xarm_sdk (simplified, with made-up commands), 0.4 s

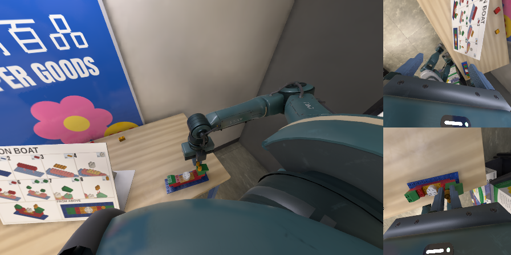R 320 -215 105, 0 -1 -100, -26 -97 1, 15. L 355 268 522, 0 1 -100, 65 -76 -1, 110. Base. Head -33 45. Camera 98 -44 581, 60 -39 -70, -54 -84 0
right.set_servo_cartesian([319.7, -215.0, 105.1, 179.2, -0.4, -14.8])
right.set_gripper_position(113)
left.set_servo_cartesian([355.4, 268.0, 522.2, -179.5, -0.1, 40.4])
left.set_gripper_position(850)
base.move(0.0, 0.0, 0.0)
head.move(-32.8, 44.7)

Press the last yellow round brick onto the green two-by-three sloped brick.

right.set_servo_cartesian([315.6, -215.2, 104.3, 179.1, -0.4, -14.9])
right.set_gripper_position(0)
left.set_servo_cartesian([355.4, 268.1, 521.9, -179.5, -0.1, 40.4])
base.move(0.0, 0.1, 0.0)
head.move(-32.7, 44.7)
